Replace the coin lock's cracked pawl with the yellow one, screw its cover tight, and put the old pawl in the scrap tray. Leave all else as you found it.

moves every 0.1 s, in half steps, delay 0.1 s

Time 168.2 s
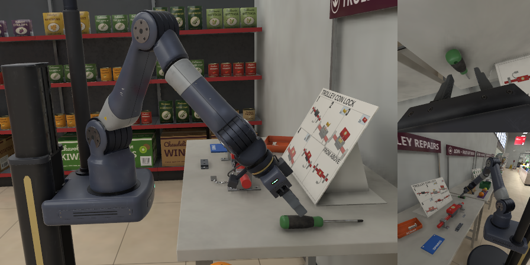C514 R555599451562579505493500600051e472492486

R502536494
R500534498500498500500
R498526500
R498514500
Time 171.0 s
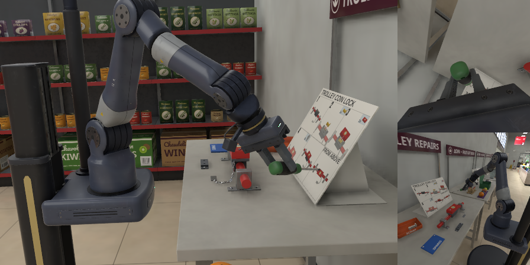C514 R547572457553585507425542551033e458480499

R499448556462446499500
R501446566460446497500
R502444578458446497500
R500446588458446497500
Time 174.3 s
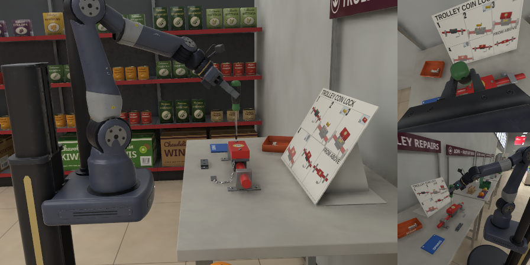C514 R530544561574567500500499400033e421472518

R502502506500498500500
R502504504
R502506502
R500508502
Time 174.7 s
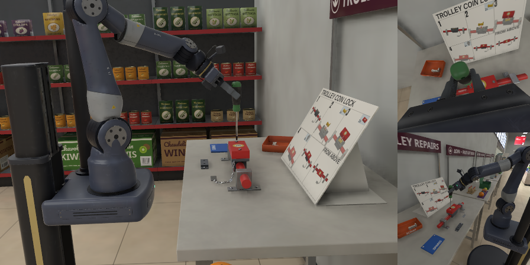C514 R531545562574567500501499400033e422472519

R500508500
R500508498
R500510496
R500500498500500500500
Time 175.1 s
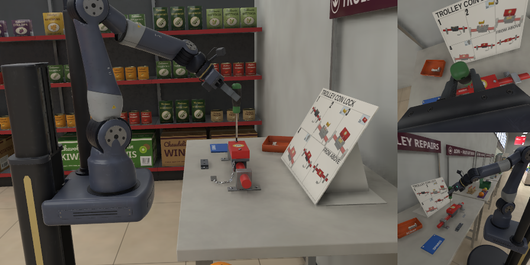C514 R531546562574567501501500400033e422472519

hold
hold
hold
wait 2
R500504496500512500500
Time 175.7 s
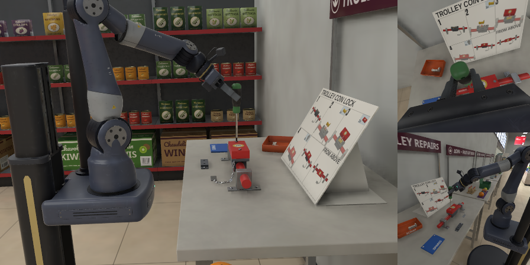C514 R531546562574567500500500400033e422472519

R500506496500526500500
R500508496498534500500
R502508496498536500500
R502508496500536502500
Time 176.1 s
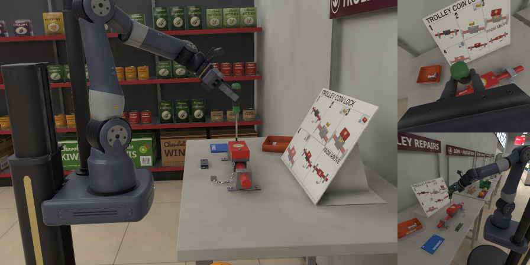C514 R530546562573567484480500402033e428472522

R502508494500538500500
R500508494500538500500
R500508494500538500500
R502508494500538500500
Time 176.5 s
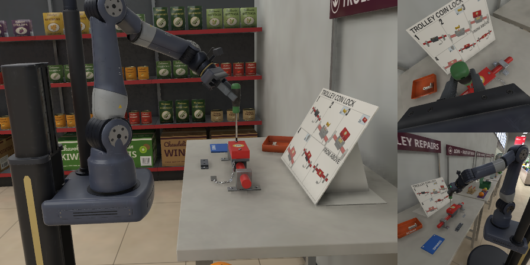C514 R530546562567567467455500411033e434472529

R502508494500538500500
R502508494500530500500
R500508494500522500500
R500508494500518500500
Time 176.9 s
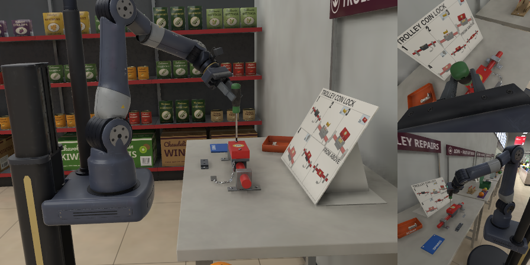C514 R530546561559567454439500421033e440473534

R500510496500516500500
R502510496500516500500
R502510496500516500500
R502510494500516500500
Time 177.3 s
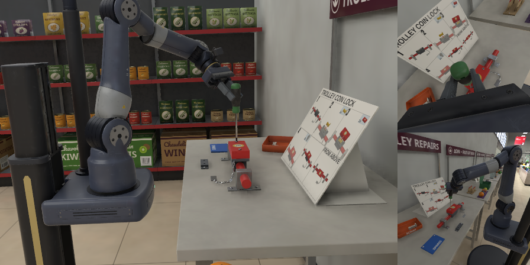C514 R530546562554567449432499426033e442474537

R500510494502518500500
R500510494502518500500
R502510496500516500500
R502510496500518500500
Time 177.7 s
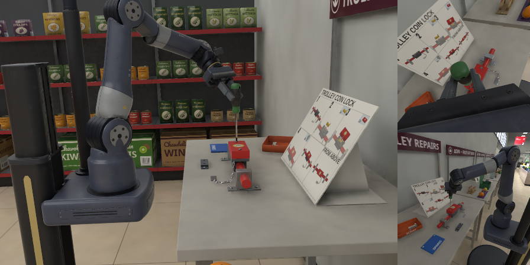C514 R530546561549567444425500433033e444475539

R502510496500518500500
R500510494502518500500
R500510494502518500500
R500510494500518500500
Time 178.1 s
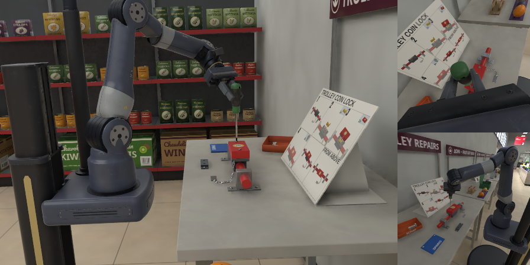C514 R530546561545567441420500439033e447476541

R500510496500518500500
R502510494500518500500
R502510494502518500500
R500510494502518500500
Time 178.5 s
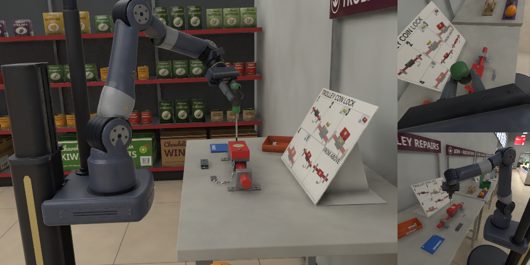C514 R530546561539567437415499447033e449477543

R500510494502518500500
R500510496500518500500
R500510496500520500500
R500510494502520500500
